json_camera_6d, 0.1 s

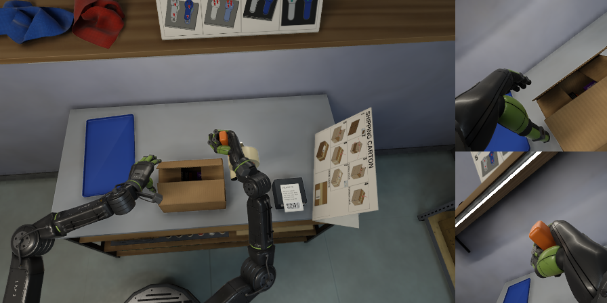R -68 -45 939, -93 -22 30, 28 -94 18, 0, tips 12 57 105, 20 36 72, 4 39 65, -10 33 62, -16 26 73. L -264 88 1087, 14 21 97, -9 98 -20, 96, tips 15 9 124, 21 -103 125, 4 -102 126, -13 -103 122, -28 -101 104. Base. Camera 1237, 1 -44 -90
{"right": {"position": [-0.068, -0.045, 0.939], "rotation": [-0.246, -0.257, -0.935, 0.283, -0.941, 0.184], "gripper": 0.000, "thumb": [0.012, 0.057, 0.105], "index": [0.020, 0.036, 0.072], "middle": [0.004, 0.039, 0.065], "ring": [-0.010, 0.033, 0.062], "little": [-0.016, 0.026, 0.073]}, "left": {"position": [-0.264, 0.088, 1.087], "rotation": [0.986, 0.060, -0.155, -0.090, 0.976, -0.197], "gripper": 0.096, "thumb": [0.015, 0.009, 0.124], "index": [0.021, -0.103, 0.125], "middle": [0.004, -0.102, 0.126], "ring": [-0.013, -0.103, 0.122], "little": [-0.028, -0.101, 0.104]}, "base": [0.000, 0.000, 0.000]}

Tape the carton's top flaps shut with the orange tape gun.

{"right": {"position": [-0.056, -0.041, 0.948], "rotation": [-0.246, -0.256, -0.935, 0.282, -0.942, 0.184], "gripper": 0.000, "thumb": [0.016, 0.075, 0.094], "index": [0.020, 0.036, 0.070], "middle": [0.004, 0.041, 0.060], "ring": [-0.011, 0.035, 0.057], "little": [-0.015, 0.025, 0.073]}, "left": {"position": [-0.250, 0.082, 1.090], "rotation": [0.973, -0.068, -0.220, 0.003, 0.959, -0.285], "gripper": 0.096, "thumb": [0.015, 0.009, 0.124], "index": [0.021, -0.103, 0.125], "middle": [0.004, -0.103, 0.125], "ring": [-0.013, -0.103, 0.122], "little": [-0.028, -0.102, 0.104]}, "base": [0.000, 0.000, 0.000]}
